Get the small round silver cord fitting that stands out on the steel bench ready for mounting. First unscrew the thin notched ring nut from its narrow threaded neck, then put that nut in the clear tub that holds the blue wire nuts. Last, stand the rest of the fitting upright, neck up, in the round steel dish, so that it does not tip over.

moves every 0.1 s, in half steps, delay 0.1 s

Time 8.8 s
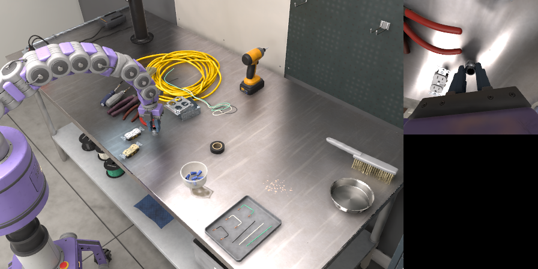C542 R435789581500600500597500476026e398682561

R498506498500480500500
R498506498500458500500
R498506496500440500500
R498506496500430500500
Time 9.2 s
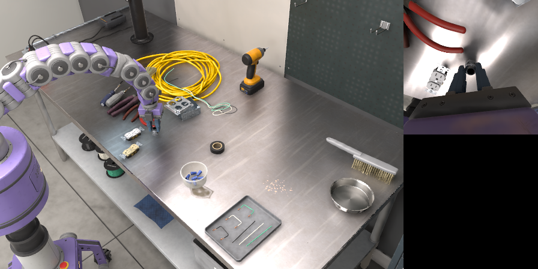C542 R435789581500600500600500490026e398682561

R498506496500426500500
R498508496498432500500
R498508496498456500500
hold
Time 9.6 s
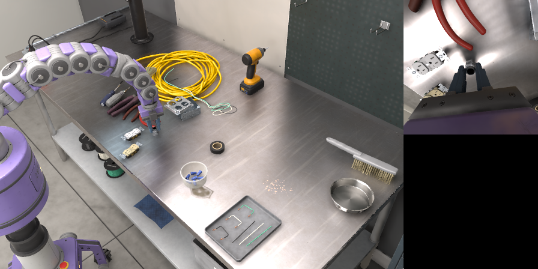C542 R435789581500600500592500540026e399682561

R498508498500496500500
hold
hold
R498508496500478500500
